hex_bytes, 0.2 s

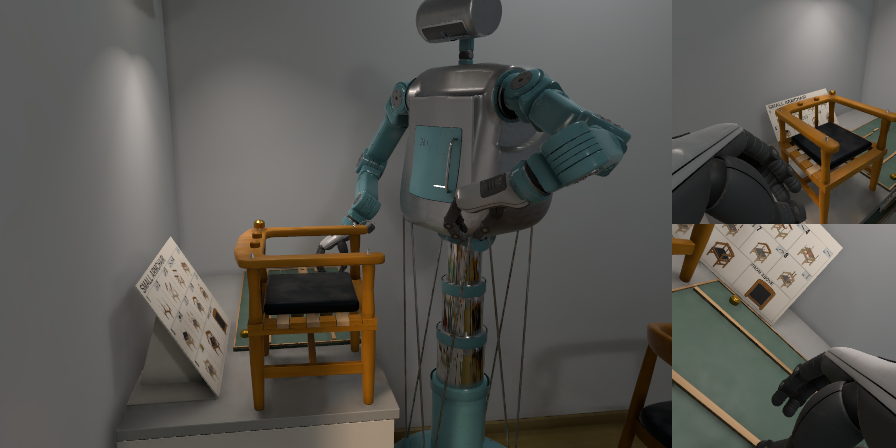R -16 505 1597, 0 100 0, -100 0 -8, 35, tips 15 22 124, 24 72 125, 6 72 125. L 220 213 882, 2 80 61, 99 7 -11, 8, tips 15 -35 124, 24 -58 125, 6 -59 125. Base. Camera 1387, 0 22 98, 100 1 0

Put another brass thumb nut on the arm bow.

69370C9AB800800800A1B800800800800800800800800800800800800800800800EA1800800800800800800800800800800800800
